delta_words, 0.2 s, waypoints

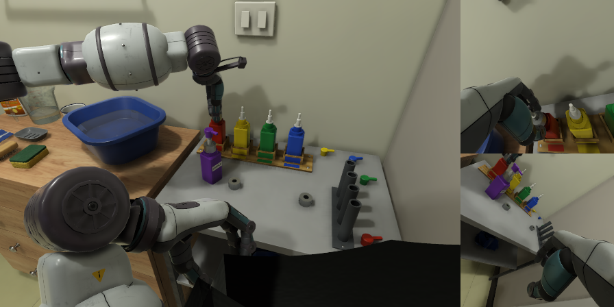R -19 395 248, 35 92 -17, 68 -13 72, 50, tips 22 23 154, 30 93 155, 6 93 154. L -53 367 772, 3 100 -1, 8 -1 -100, 31, tips 22 -30 153, 30 -85 155, 6 -79 154. Base. Camera 1306, -1 57 82, 100 2 0

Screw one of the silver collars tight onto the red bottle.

R right 0 tipaway 0 open 1t500500500i500499500m500500500 L away 1 ccw 29 tipleft 1 close 1t500500500i500499500m500500500 B500500500
